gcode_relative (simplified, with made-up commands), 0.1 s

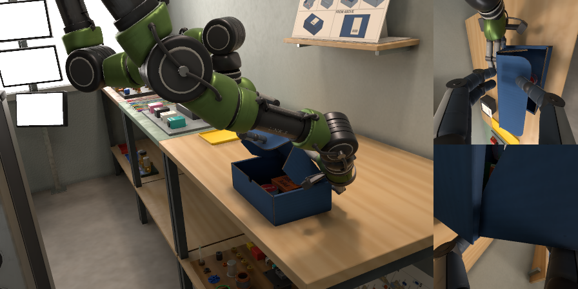R 617 -32 894, 18 91 -38, -39 42 82, 80, tips 0 -49 145, 12 48 146, -12 48 147. L 488 -37 1018, 64 -3 -77, -77 4 -64, 32, tips 0 26 146, 12 -24 146, -12 -24 146. Base. Camera 130 -853 1301, 26 91 -33, 95 -30 -9

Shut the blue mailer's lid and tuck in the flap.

T1 G91 G1 X0.0 Y0.0 Z0.0 A0.0 B0.0 C0.0 S79.4
T2 G91 G1 X6.2 Y0.6 Z-0.2 A0.2 B1.8 C0.7 S32.5
